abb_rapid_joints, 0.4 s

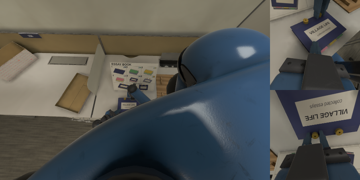R joints -11 -18 110 0 -92 -137, 318 -171 790, 0 0 -100, 54 84 0, 31. L joints -11 -23 95 60 -63 -94, 292 0 791, 14 -81 -56, -99 -17 -1, 0. Torso joints 733. Base. Head -34 66. Camera 78 -33 1635, 33 -22 -92, -56 -83 0
T_ROB_R: MoveAbsJ [-10.5,-17.7,109.5,0.2,-91.9,-136.5], vmax, fine, tool0;
T_ROB_R: g_MoveTo 30.5;
T_ROB_L: MoveAbsJ [-10.8,-23.1,95.5,59.8,-63.2,-94.0], vmax, fine, tool0;
T_ROB_L: g_MoveTo 0.0;
Set_torso [733.2];
Set_base [0.0,0.0,0.0];
Set_head [-34.0,66.4];

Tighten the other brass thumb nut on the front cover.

T_ROB_R: MoveAbsJ [-10.9,-17.7,109.6,0.0,-91.7,-157.8], vmax, fine, tool0;
T_ROB_R: g_MoveTo 0.0;
T_ROB_L: MoveAbsJ [-11.1,-23.0,95.0,59.3,-62.9,-93.7], vmax, fine, tool0;
Set_head [-33.9,66.4];
